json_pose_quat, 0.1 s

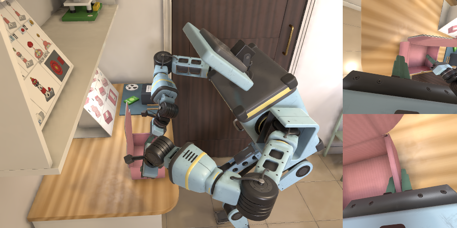R 523 -108 23, 49 -8 -87, -16 -99 0, 10. L 574 177 142, 23 -48 -85, -25 -87 43, 0. Base. Camera 631 908 915, -18 -79 -58, -98 22 0
{"right": {"position": [0.523, -0.108, 0.023], "rotation": [0.019, 0.964, -0.077, 0.254], "gripper": 0.010}, "left": {"position": [0.574, 0.177, 0.142], "rotation": [0.237, 0.956, -0.093, 0.145], "gripper": 0.000}, "base": [0.000, 0.000, 0.000]}

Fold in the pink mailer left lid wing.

{"right": {"position": [0.524, -0.109, 0.017], "rotation": [0.020, 0.963, -0.077, 0.258], "gripper": 0.009}, "left": {"position": [0.613, 0.185, 0.147], "rotation": [0.308, 0.938, -0.099, 0.126]}}
